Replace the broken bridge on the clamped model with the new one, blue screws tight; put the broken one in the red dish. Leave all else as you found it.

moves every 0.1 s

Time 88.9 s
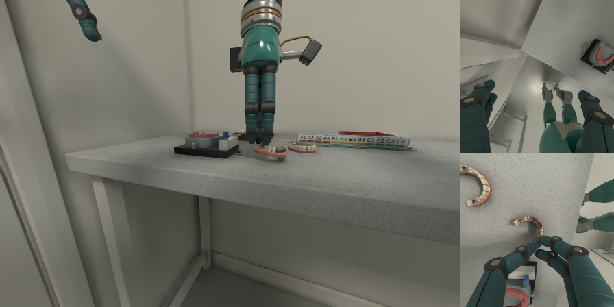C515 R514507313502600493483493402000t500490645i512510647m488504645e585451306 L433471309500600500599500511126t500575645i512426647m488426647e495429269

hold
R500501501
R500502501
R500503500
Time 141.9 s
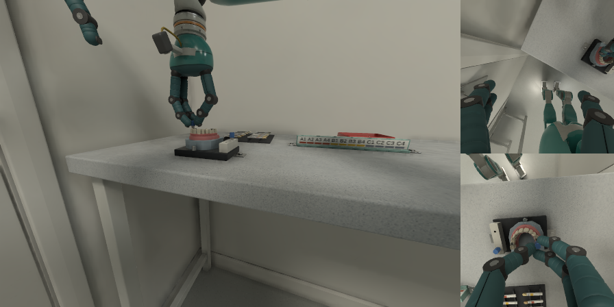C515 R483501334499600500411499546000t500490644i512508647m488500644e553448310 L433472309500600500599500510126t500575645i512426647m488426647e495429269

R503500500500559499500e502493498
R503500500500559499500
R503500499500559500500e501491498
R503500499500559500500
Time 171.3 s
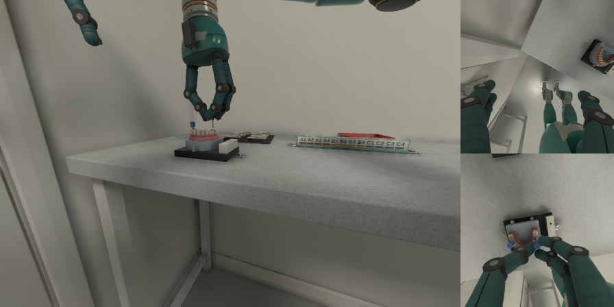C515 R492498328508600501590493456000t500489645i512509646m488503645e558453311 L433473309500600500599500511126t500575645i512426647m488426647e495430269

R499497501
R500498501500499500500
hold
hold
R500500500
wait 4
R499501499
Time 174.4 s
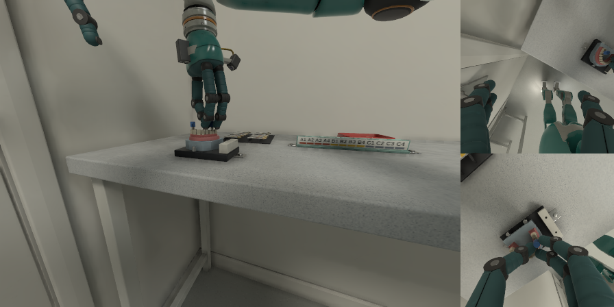C515 R491502328507600497552494415000t500489645i512510647m488504645e558455311 L433473309500600500599500511126t500575645i512426647m488426647e495430269

R501501504499558500500i500495498
R502501505499559500500m500499500
R503501504499558500500t500504499e507497500
R503501503500558500500t500504498i500494497m500499499e510494499
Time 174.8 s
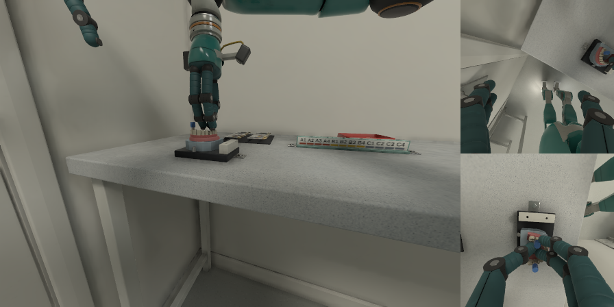C515 R491502330501600492468493405000t500490645i512510647m488503646e560454311 L433473309500600500599500511126t500575645i512426647m488426647e495430269

R504500503500559500500m500499499
R504500502499558500500
R504501501499559500500t500503499e513494498
R504500500499558500500e513490497
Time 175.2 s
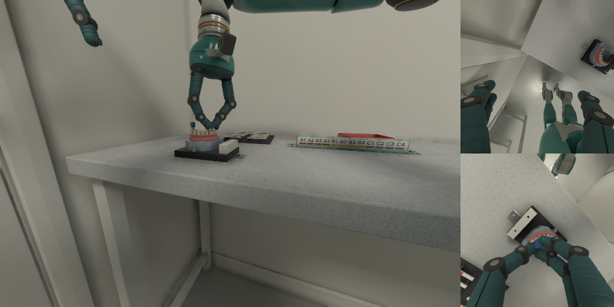C515 R492502331495600494407493464000t500490645i512510647m488502645e565452310 L433473309500600500599500511126t500575645i512426647m488426647e495430269

R504500499499558500500
R504500499499558500500
R503500498500559500500
R503500498500559500500e505487496
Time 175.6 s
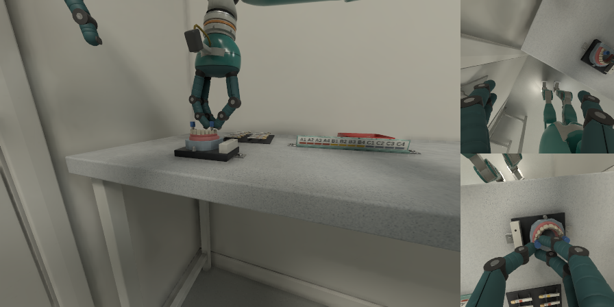C515 R493502330492600499408493539000t500490645i512510647m488502645e569449309 L433473309500600500599500511126t500575645i512426647m488426647e495430269

R502500497499558500500
R501500497499559500500
R500500497499558500500
R499500496499558500500e494487497
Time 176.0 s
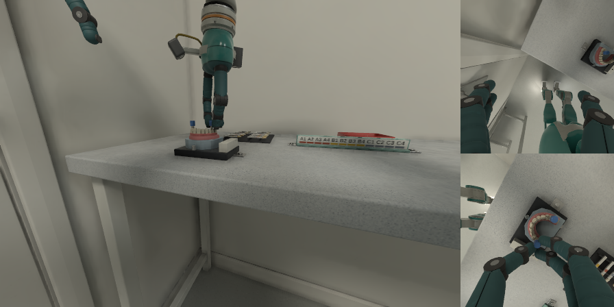C515 R494502329495600506482493598000t500490645i512510646m488502645e569443308 L433472309500600500599500511126t500575645i512426647m488426647e495430269

R499500496499558500500e492487497
R498500497500559500500e490488497
R497501497500558501500
R497500498500558501500e488489497
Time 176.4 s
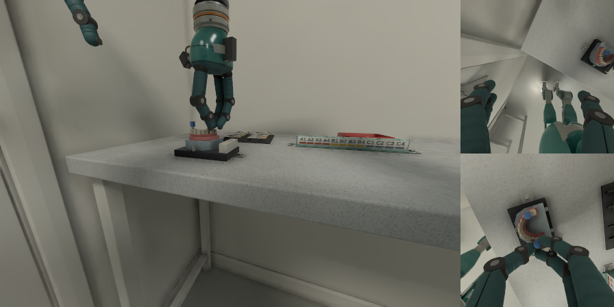C515 R494502328501600508564493577000t500490645i512510646m488502645e565439307 L433473309500600500599500511126t500575645i512426647m488426647e495430269

R496500499499558500500
R496501499499555500500t500502499i500495498
R498501500500537500500t500501500i500498500
R499501500500516500500t500499500i500501500m500501500
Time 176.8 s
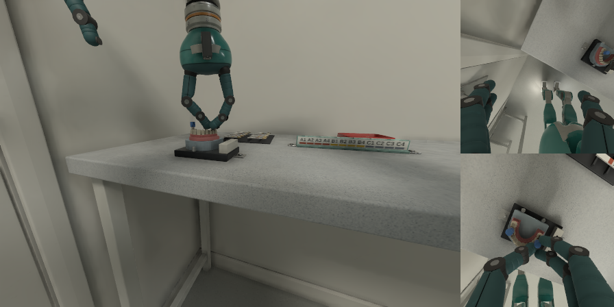C515 R493502327505600505599494513000t500490645i512511647m488502645e560436306 L433473309500600500599500511126t500575645i512426647m488426647e495430269

Rt500497500i500502500m500503500
Rt500496500i500503499m500504500
Rt500495500i500504499m500505500
Rt500495501i500503500
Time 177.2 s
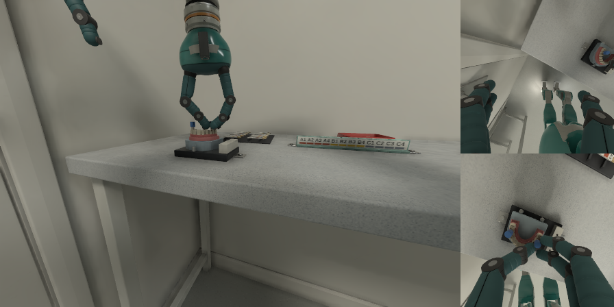C515 R492502327506600505599494509003t500489644i512513646m488505645e560436306 L433473309500600500599500511126t500575645i512426647m488426647e495430269

R501500501500496500500t500495501i500501500
R502500501500475500500e504500500
R503500501500453500500t500496501
R503499501500443500500
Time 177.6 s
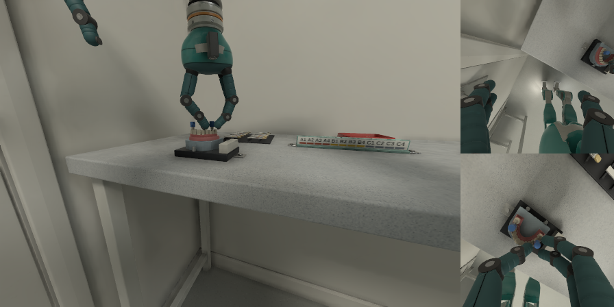C515 R493502328504600507590494544010t500484645i512515646m488508645e562437306 L433473309500600500599500511126t500575645i512426647m488426647e495430269

R503499502500442500500
R502498503500441500500t500501500m500504500e512509502
R502498503499441500500t500502500m500505501
R501499503499441500500m500505501
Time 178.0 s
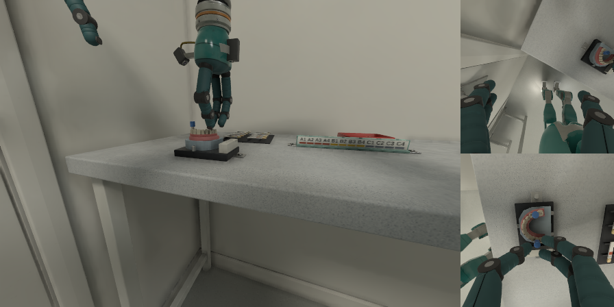C515 R494502328498600506523495597012t500483645i512515646m488511645e567441308 L433473309500600500599500511126t500575645i512426647m488426647e495430269

R500500504500441499500m500504501e503511503
R500500503500441499500m500502501e501507502
R499500502500441499500
R498500502500441499500m500501501
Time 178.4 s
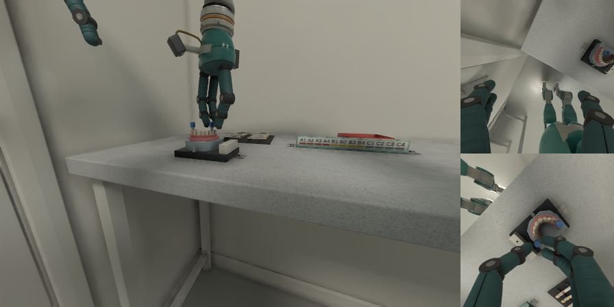C515 R494502330495600502439496579013t500484645i512515646m488514646e568446309 L433473309500600500599500511126t500575645i512426647m488426647e495430269

R497501502500441499500e494509503
R497500502501441499500
R497500501501441499500
R497500500501441499500e493506502
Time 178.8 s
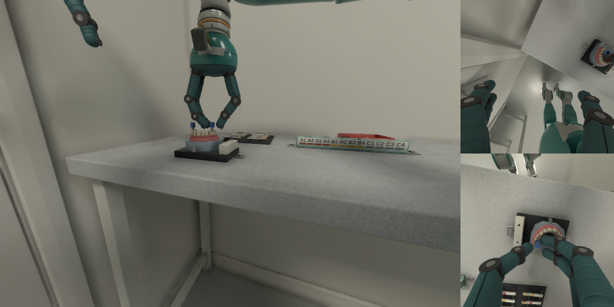C515 R493502330497600499400497502013t500484645i512515646m488515647e565450310 L433473309500600500599500511126t500575645i512426647m488426647e495430269

R498500499501441500500
R498500499501440500500
R498500499502441500500e496504501
R498501498502441500500
